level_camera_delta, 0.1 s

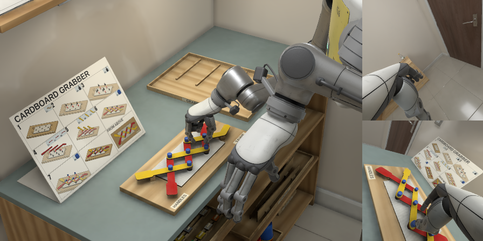R 19 1085 1422, -1 100 0, -100 -1 5, 13, tips 15 30 134, 16 71 136, 7 48 77, -11 43 71. L 94 679 741, 0 100 1, 72 -1 70, 104, tips 9 10 133, 25 -112 135, 6 -113 135, -11 -113 131. Base. Camera 1159, -2 58 82, 100 4 0

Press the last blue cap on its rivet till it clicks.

R498505500500500500501t500499500i500499500m499500501r500500500 L500500500 B500500500
